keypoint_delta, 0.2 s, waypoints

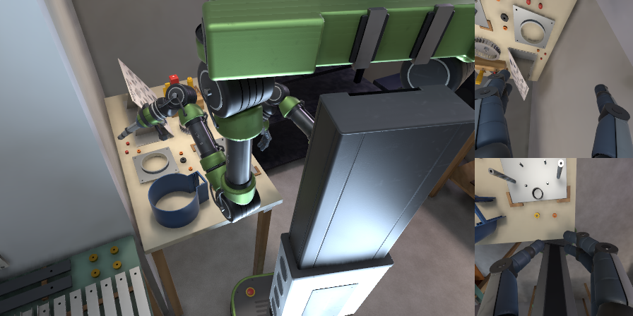R 75 828 879, 0 100 0, 91 0 42, 30, tips 0 -24 145, 12 23 146, -12 23 146. L -323 692 825, -49 77 42, -74 -11 -66, 126, tips 0 75 145, 12 -74 147, -12 -74 147. Base. Camera 1867, 0 71 70, 100 -1 0

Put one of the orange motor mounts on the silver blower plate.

R500529500496501498504501501t500500500i500500500m500500500 L500529501
